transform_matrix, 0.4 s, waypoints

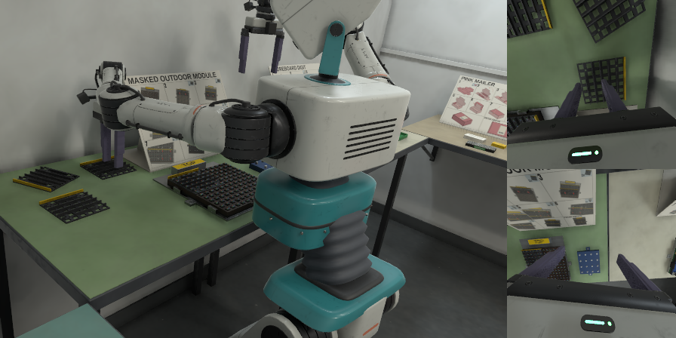R 569 -270 312, 0 0 -100, -9 -100 0, 128. L 622 226 39, -1 0 -100, 99 16 -1, 50. Base. Camera -501 755 551, 66 -65 -38, -66 -74 13
right matrix: 0.996 -0.088 0.000 0.569 -0.088 -0.996 0.002 -0.270 0.000 -0.002 -1.000 0.312; gripper: 0.128
left matrix: -0.155 0.988 -0.008 0.622 0.988 0.155 0.000 0.226 0.001 -0.008 -1.000 0.039; gripper: 0.050
base: 0.000 0.000 0.000

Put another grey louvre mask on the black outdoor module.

right matrix: 0.996 -0.088 0.000 0.569 -0.088 -0.996 0.003 -0.270 -0.001 -0.002 -1.000 0.312
left matrix: -0.156 0.988 -0.002 0.629 0.988 0.156 0.002 0.221 0.002 -0.002 -1.000 0.018
